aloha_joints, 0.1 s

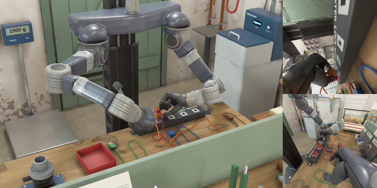R joints 42 93 -93 63 140 -97 -54, 451 -181 126, -52 3 -86, 5 100 0, 25, tips 15 19 124, 15 74 126, 7 43 74, -10 40 66, -22 39 59. L joints 32 44 -62 90 110 -100 -142, 341 -24 62, -1 -86 -52, 100 2 -5, 6, tips 11 -33 124, 16 -64 125, 7 -45 63, -10 -43 56, -22 -42 51. Torso joints 470. Base. Camera 1516 -717 900, -78 40 -48, 46 89 0
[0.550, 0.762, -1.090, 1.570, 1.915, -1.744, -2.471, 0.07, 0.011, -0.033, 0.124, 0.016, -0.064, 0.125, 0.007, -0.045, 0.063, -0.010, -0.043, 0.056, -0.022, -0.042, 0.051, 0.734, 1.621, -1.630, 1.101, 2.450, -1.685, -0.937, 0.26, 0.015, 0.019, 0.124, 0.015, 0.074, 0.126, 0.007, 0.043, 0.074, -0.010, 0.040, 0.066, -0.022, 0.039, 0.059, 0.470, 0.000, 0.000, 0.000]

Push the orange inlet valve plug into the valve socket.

[0.543, 0.776, -1.076, 1.587, 1.923, -1.743, -2.447, 0.00, 0.015, -0.046, 0.120, 0.018, -0.050, 0.121, 0.007, -0.045, 0.063, -0.010, -0.043, 0.055, -0.021, -0.041, 0.052, 0.735, 1.622, -1.629, 1.104, 2.451, -1.684, -0.936, 0.26, 0.015, 0.018, 0.125, 0.015, 0.074, 0.125, 0.007, 0.043, 0.075, -0.010, 0.040, 0.066, -0.021, 0.039, 0.059, 0.470, 0.000, 0.000, 0.000]
